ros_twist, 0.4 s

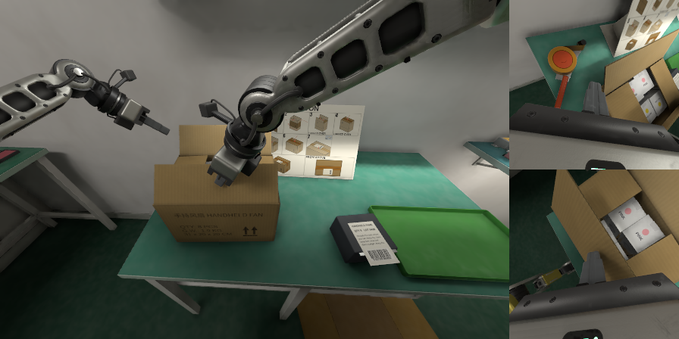R 395 76 249, 16 43 -89, 94 -34 1, 0. L 595 280 263, 36 -52 -77, -64 -74 21, 0. Base. Head 0 42. Camera 124 0 525, 74 0 -67, 0 -100 0

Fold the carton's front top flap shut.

right_twist: {linear: {x: -0.002, y: 0.192, z: 0.042}, angular: {x: -0.38, y: 0.21, z: -0.41}}
right_gripper: {position: 0.034}
left_twist: {linear: {x: 0.045, y: 0.039, z: -0.064}, angular: {x: -0.27, y: -0.48, z: -0.40}}
left_gripper: {position: 0.000}
cmd_vel: {linear: {x: 0.000, y: 0.000}, angular: {z: 0.000}}
head: {pan: 0.00, tilt: 0.00}
